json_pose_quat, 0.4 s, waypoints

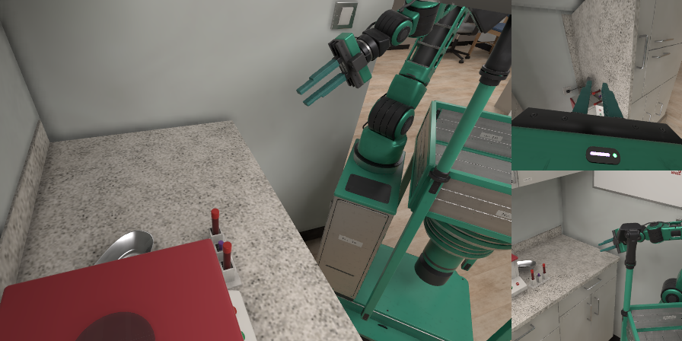R 483 313 242, 54 64 -55, -56 -21 -80, 25. Camera 303 1049 583, 29 -73 -62, -90 -42 6
{"arm": {"position": [0.483, 0.313, 0.242], "rotation": [0.468, -0.773, 0.419, -0.094], "gripper": 0.025}}

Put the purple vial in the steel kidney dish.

{"arm": {"position": [0.481, 0.384, 0.220], "rotation": [0.408, -0.852, 0.229, -0.234]}}
